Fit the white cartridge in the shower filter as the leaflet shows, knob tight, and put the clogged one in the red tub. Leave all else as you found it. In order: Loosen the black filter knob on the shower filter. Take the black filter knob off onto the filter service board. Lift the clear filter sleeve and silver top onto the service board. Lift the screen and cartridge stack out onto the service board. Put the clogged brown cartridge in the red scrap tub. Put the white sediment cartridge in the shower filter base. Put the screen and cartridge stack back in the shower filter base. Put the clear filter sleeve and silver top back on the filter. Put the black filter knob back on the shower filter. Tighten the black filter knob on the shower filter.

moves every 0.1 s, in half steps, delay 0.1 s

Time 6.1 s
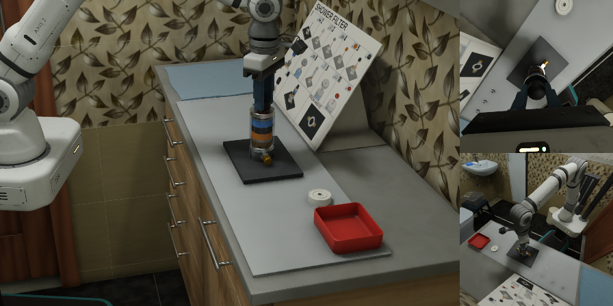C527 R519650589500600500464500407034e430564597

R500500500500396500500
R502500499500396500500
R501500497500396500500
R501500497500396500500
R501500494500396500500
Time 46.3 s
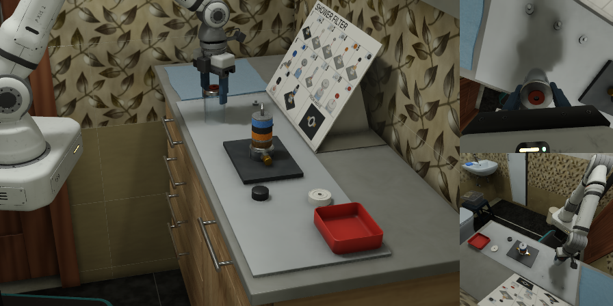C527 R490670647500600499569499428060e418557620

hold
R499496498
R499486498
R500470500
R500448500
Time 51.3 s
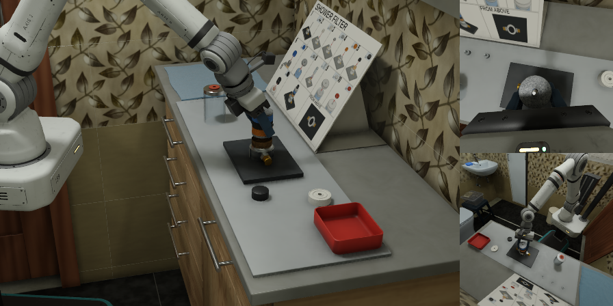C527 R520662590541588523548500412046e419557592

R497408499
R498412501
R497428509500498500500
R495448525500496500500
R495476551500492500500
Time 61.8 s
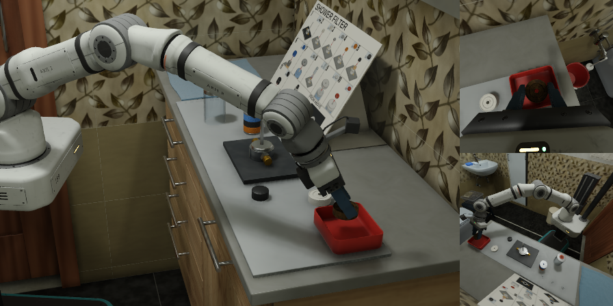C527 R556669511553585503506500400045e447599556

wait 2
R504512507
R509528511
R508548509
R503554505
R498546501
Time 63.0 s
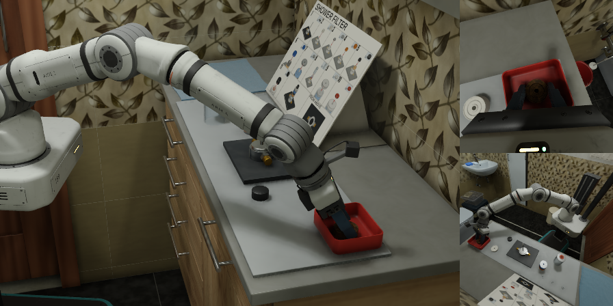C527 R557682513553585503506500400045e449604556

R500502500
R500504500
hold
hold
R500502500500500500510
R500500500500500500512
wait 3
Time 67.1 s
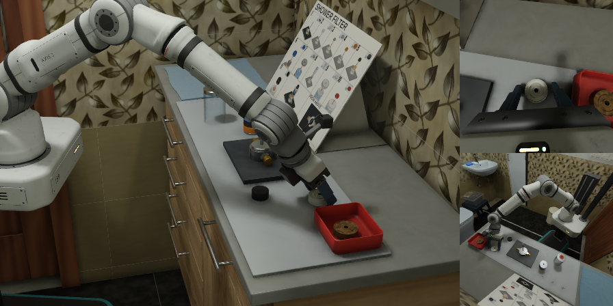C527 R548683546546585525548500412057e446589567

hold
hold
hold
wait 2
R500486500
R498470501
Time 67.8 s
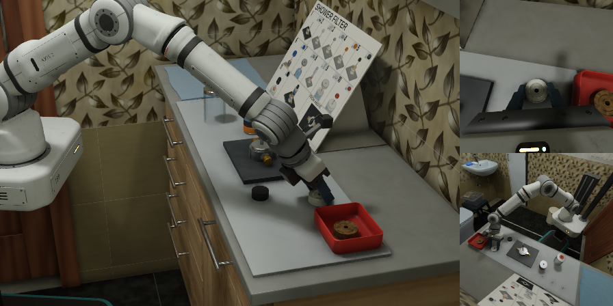C527 R548682546546585525548500412045e446589567

R496444505
R489424512
R482408524
R473406539
R464410552
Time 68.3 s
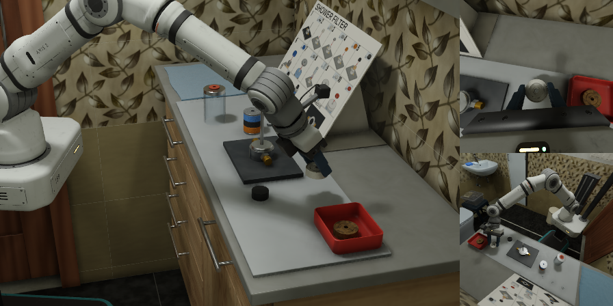C527 R545663551547585525548500412045e439578572

R458418560
R454426568
R451436572
R449444576
R447450580
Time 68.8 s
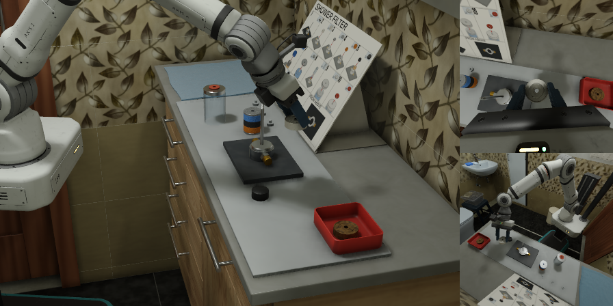C527 R534644568547585525548500412045e424561583

R444460584
R443470582
R450488570
R462506555
R476520537
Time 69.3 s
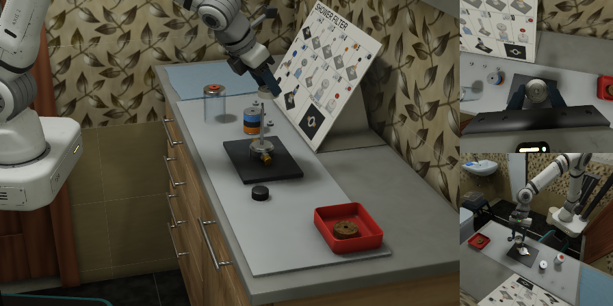C527 R521639587547585525548499412045e410552593

R487522520
R495514508
hold
R500500500
hold
hold
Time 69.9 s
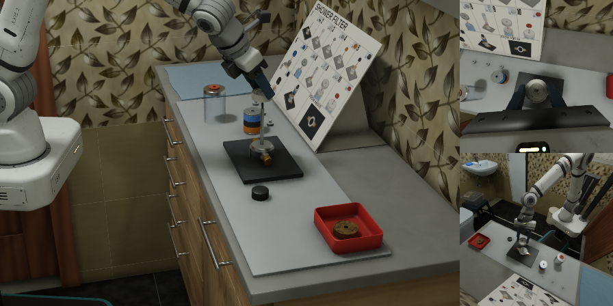C527 R519642590546585525548500412045e409552594

R500508500
R500518500
R500522500
R500518500
R500510500
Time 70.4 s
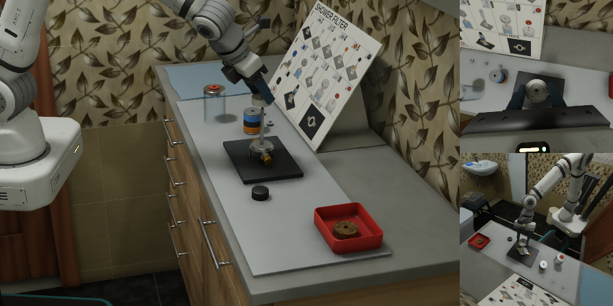C527 R519646590546585525548500412045e411552593

hold
hold
hold
R500508500
R500522500
R500544500
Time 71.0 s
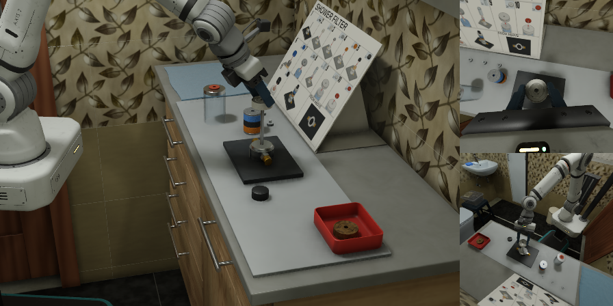C527 R519648590546585525548500412045e412553593

R500560500
R500570500
R500570500
R502566499
R502560499
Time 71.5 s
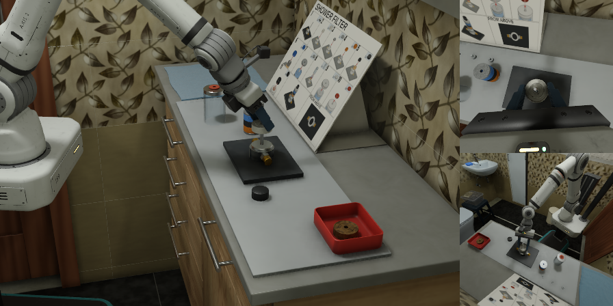C527 R519665590546585525548500412045e420557591

R500540500
R500524500
R500510500
hold
hold
R500502500502500499511
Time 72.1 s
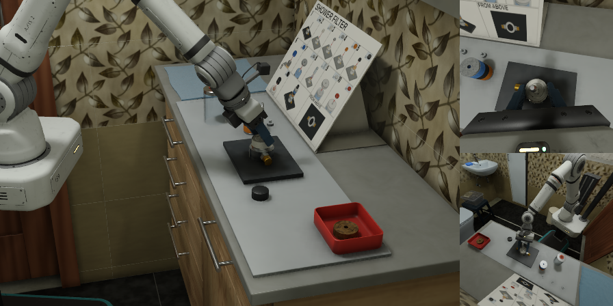C527 R519671590546585525548500412045e423559591

R500500500502500499515
hold
hold
hold
R499498498
R491494494
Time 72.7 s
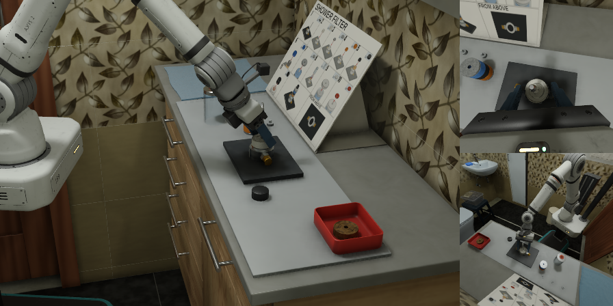C527 R520671590547585526548500412060e423559590

R479486490
R464472481
R452462474498500501504
R450462482498498501500
R458468501498496501500
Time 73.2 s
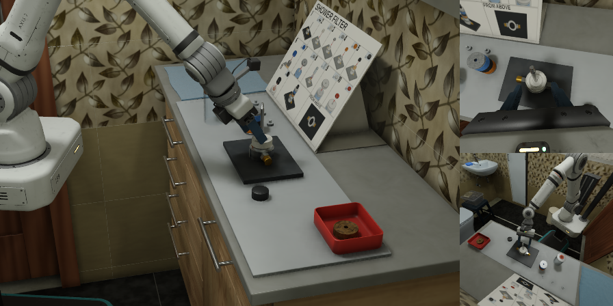C527 R511665586546585525548500412064e414554590

R469474530499492503500
R476482556498488504500
R487490582498486504500
R493498600498484504500
R500506607498482504500
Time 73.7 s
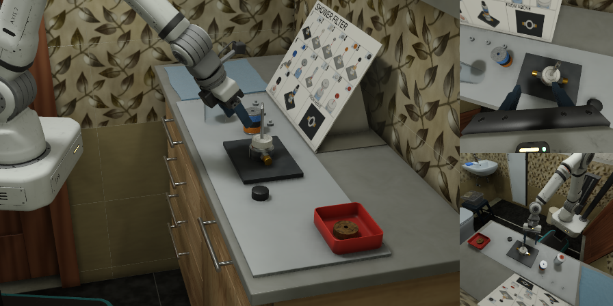C527 R505660599542586528556500417064e408551596

R503512605498482504500
R510522596498484504500
R514526584499486503500
R514524558499488503500
R512518533
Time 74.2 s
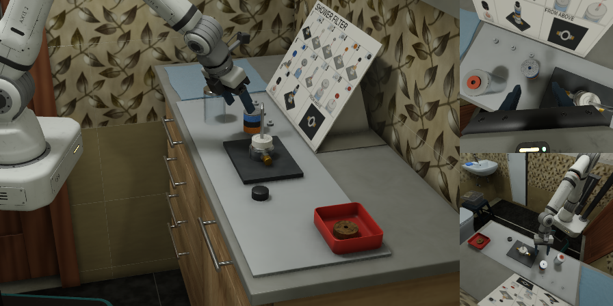C527 R508665623535588531567500426064e415554604

R506510513
hold
R500500500500498500500
hold
hold
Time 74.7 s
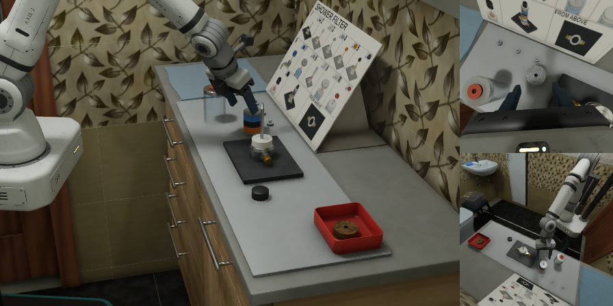C527 R509667626534588532569500428064e417555604

hold
R502508503
R507520507
R514538515
R519550519
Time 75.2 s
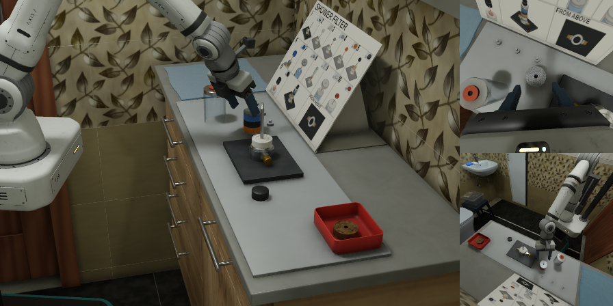C527 R510671627534588532569500428064e420557605

R522558519
R522556519
R515544516
R510528512
R506512506
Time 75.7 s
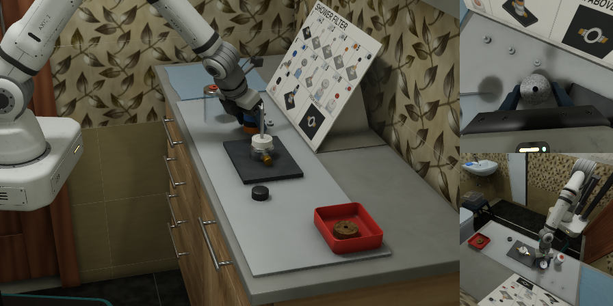C527 R515683631534589532569500428064e430564607

hold
hold
hold
R499500498500500500471
hold
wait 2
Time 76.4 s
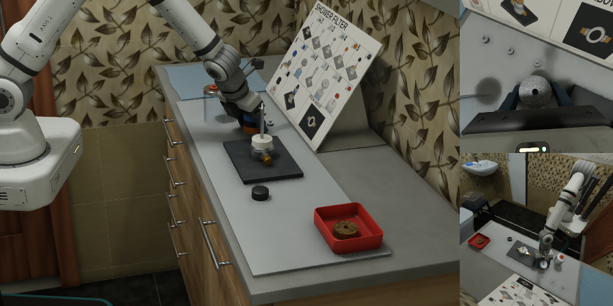C527 R515684631534589532569500428057e430564608

hold
hold
hold
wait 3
R500486500
R500468500500502500500
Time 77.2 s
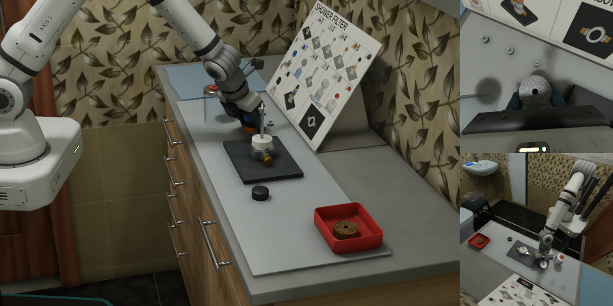C527 R515683632534589532569500428046e430564607

R501438494502506499500
R500416486500508500500
R502402470500510500500
R502400456500512500500
R505404442500514500500
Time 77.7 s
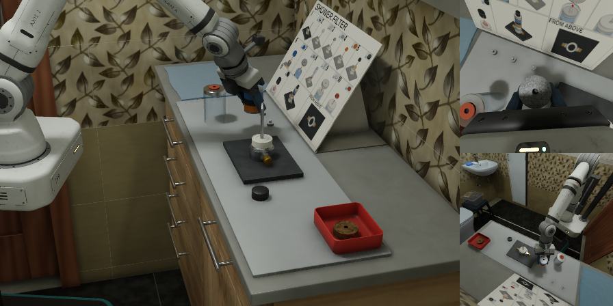C527 R516662626536588530563500423046e418556605

R508410431500514500500
R508420421500512500500
R510428412500512500500
R510440405498512501500
R509454404498512501500
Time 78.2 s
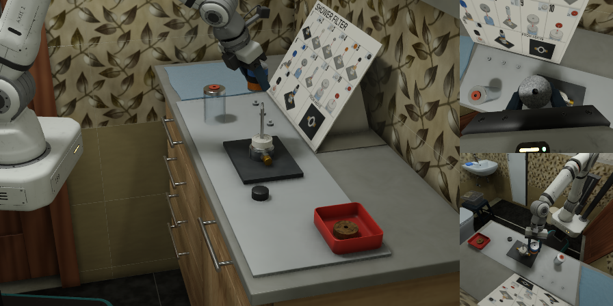C527 R518642605539588525554500416046e410552598

R508478416500512500500
R507498434500510500500
R504516459500506500500
R505522478
R502518492499502498500
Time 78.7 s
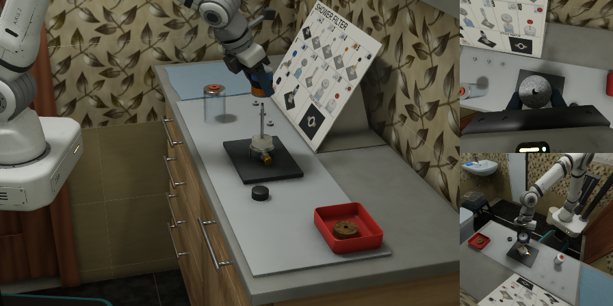C527 R519642590541588523548501412046e411553594

hold
hold
hold
hold
R498508501
R498516501
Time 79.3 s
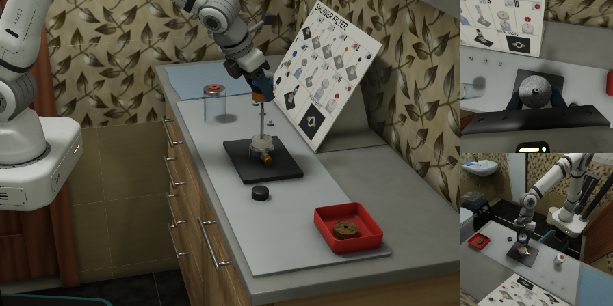C527 R519644590541588522548500412046e411553594

R500520500
R502516499
R499510498
hold
hold
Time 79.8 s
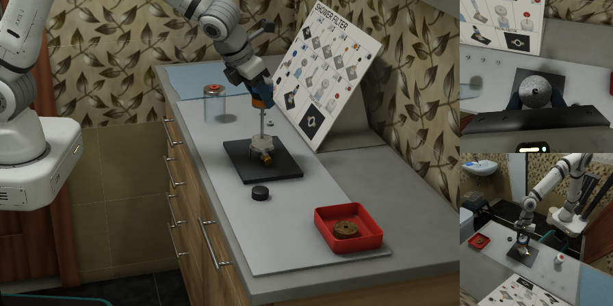C527 R519648590541588522548500412046e413553594

hold
R500512500
R500528500
R500550500
R500568500
R500574500
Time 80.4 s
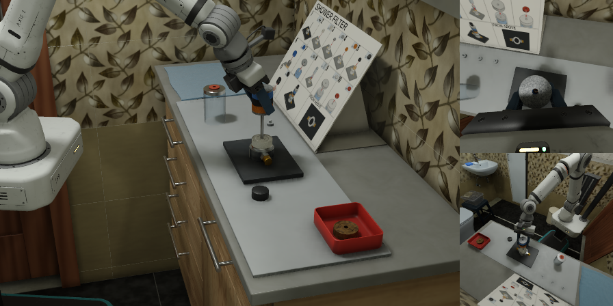C527 R519655590541588522548500412046e417556593

R500568500
R500550500
R499530498
R499512498
hold
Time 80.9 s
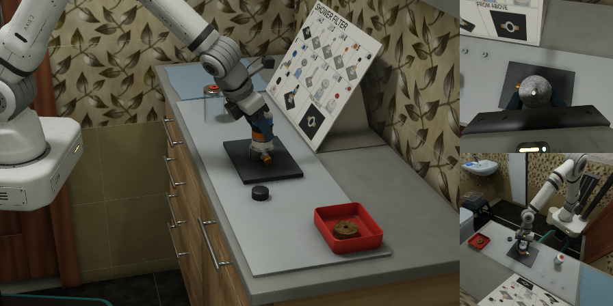C527 R519668590541588522548500412046e422559592

R500502500
hold
R500502500500500500512
hold
R500500500500500500516
hold
R497496499
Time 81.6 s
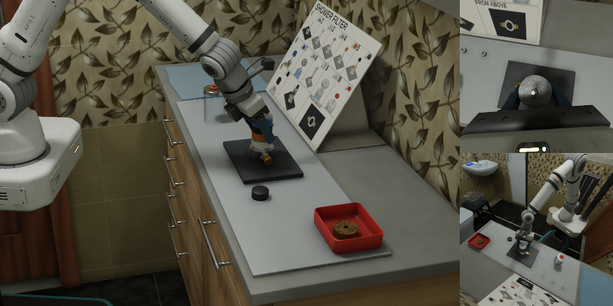C527 R519669590541588522548500412062e422559592

R490492495
R478484488
R459470477
R444462472500500500510
R444458479498498504500
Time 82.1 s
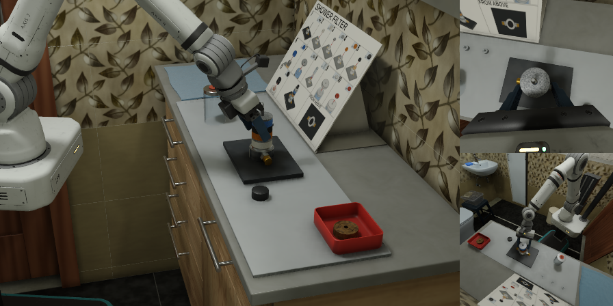C527 R513664586541588522548500412062e415555591

R450460497497496507500
R455464527492494510500
R458464556490492514500
R461466583489490516500
R466472598488488518500
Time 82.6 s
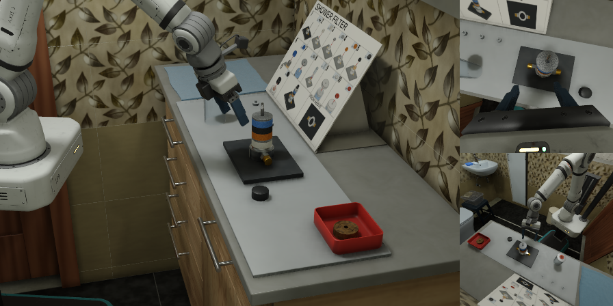C527 R501654593534592519552499414072e403549597

R469480606488488518500
R471484609488488518500
R475490609488490518500
R478496610488490518500
R479502611488488518500
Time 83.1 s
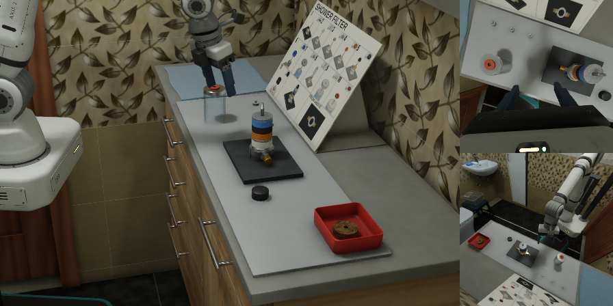C527 R494650620517598510560498420072e402549607

R480510608489488519500
R484520596489490516500
R487532580491490515500
R490534551493492512500
R495530529495496508500
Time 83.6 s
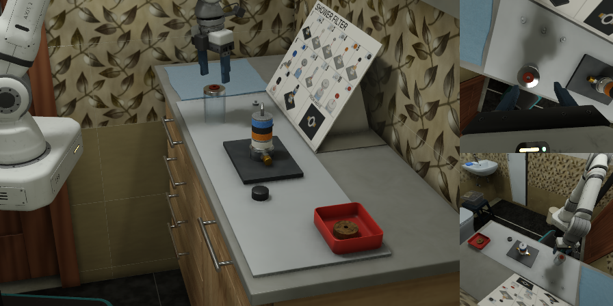C527 R490655645502600501568499427072e411553617

R498516511499498503500
hold
hold
hold
R500500500
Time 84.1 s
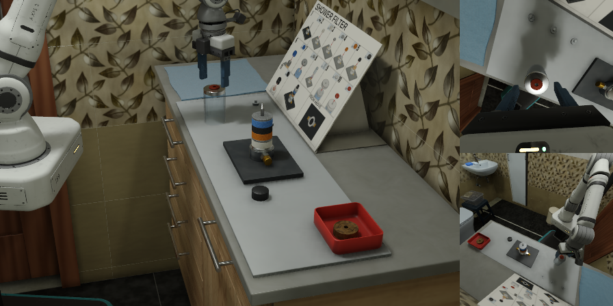C527 R489658647500600500569500428072e412554618

R500506500
R500516500
R500532500
R500550500
R500554500
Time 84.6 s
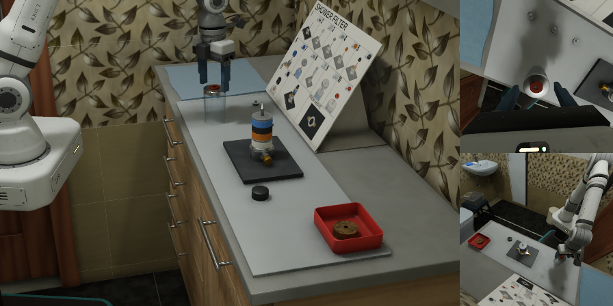C527 R489664647500600500569500428072e415556619

R500542500
R500524500
hold
hold
R500498500500500500473
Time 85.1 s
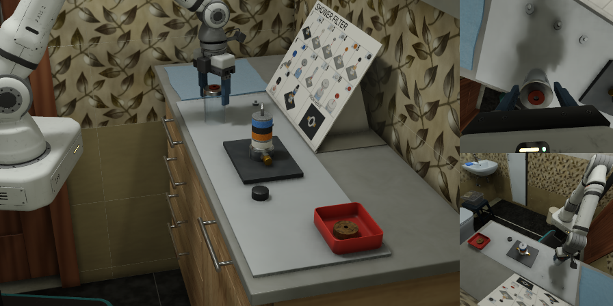C527 R490670647500600500569500428072e417557620

hold
hold
hold
hold
hold
hold
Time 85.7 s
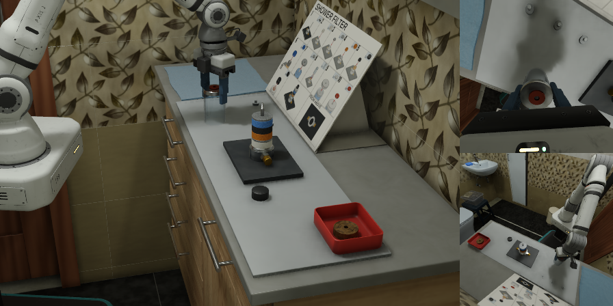C527 R490670647500600500569500428056e417557620

hold
R500486500
R499468498
R502438492500496500500
R508416483500494500500
R517404468500492500500
R523406452500490500500
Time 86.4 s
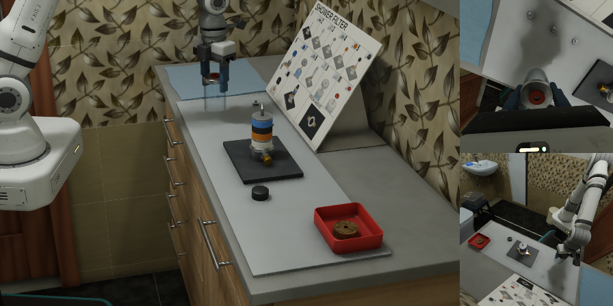C527 R491656645500600500571500430056e411553617

R533412436500490500500
R538422426498490501500
R542432418498490501500
R546440413500490500500
R547450407499490498500
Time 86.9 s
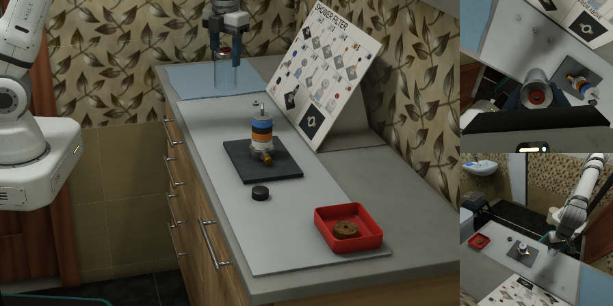C527 R500636626499600500577501436056e412553609

R548458405499490498500
R550468404499490498500
R550476404500490500500
R548492409498492501500
R544508417497492499500
